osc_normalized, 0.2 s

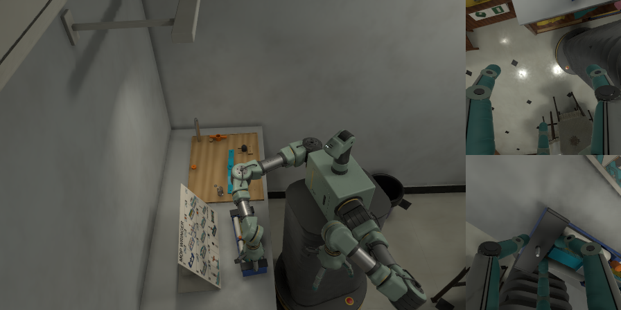R 452 101 70, 0 0 -100, -13 -99 0, 45, tips 0 -34 147, 24 15 146, -25 14 146. L 253 361 329, 0 0 -100, 0 -100 0, 142, tips 0 82 147, 71 -41 147, -71 -41 147. Base. Camera 718 919 1624, -18 -68 -71, -95 30 -6

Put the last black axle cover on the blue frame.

[0.001, 0.002, 0.039, 0.000, 0.000, 0.000, 0.31, 0.000, -0.028, 0.003, 0.014, 0.017, 0.001, -0.016, 0.017, 0.001, 0.000, 0.000, 0.000, 0.000, 0.000, 0.000, -1.00, 0.000, 0.000, 0.000, 0.000, 0.000, 0.000, 0.000, 0.000, 0.000, 0.000, 0.000, 0.000]
